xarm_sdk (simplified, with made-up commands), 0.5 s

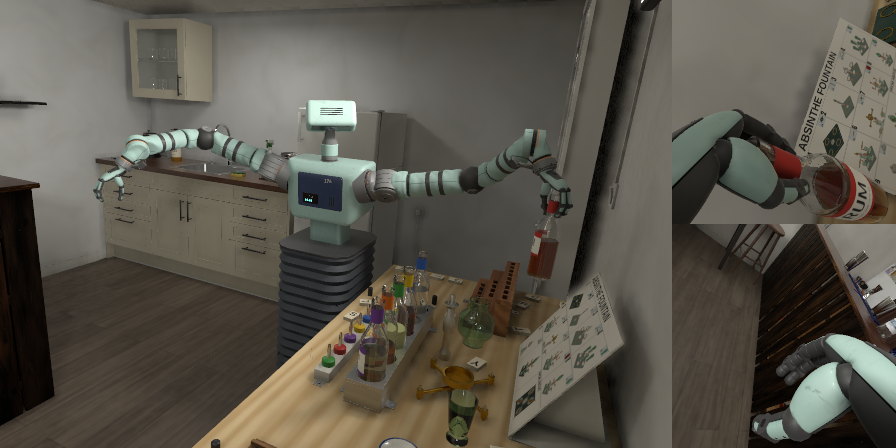R 511 -610 1094, 0 0 -100, 87 -50 0, 44, tips 12 11 104, 18 68 105, 3 68 106. L 245 787 1217, -1 2 -100, -56 -83 -1, 21, tips 13 -22 105, 18 -55 105, 4 -56 106. Base. Camera 1546 744 1448, -88 -40 -25, -43 90 6
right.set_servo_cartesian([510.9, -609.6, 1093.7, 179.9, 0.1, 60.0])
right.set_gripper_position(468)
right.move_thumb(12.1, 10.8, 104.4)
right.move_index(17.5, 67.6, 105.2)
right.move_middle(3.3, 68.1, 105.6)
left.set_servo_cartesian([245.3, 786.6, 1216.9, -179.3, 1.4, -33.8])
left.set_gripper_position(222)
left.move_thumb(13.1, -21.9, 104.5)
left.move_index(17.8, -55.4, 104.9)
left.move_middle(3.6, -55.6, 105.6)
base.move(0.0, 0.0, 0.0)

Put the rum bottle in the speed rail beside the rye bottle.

right.set_servo_cartesian([510.7, -610.3, 1093.4, 179.9, -0.1, 60.0])
right.set_gripper_position(470)
right.move_thumb(12.2, 10.7, 104.4)
right.move_middle(3.3, 68.9, 105.6)
left.set_servo_cartesian([327.2, 700.5, 1230.0, -178.9, 1.6, -29.5])
left.set_gripper_position(67)
left.move_thumb(14.9, -41.7, 98.4)
left.move_index(17.1, -44.6, 101.3)
left.move_middle(3.3, -48.1, 103.0)
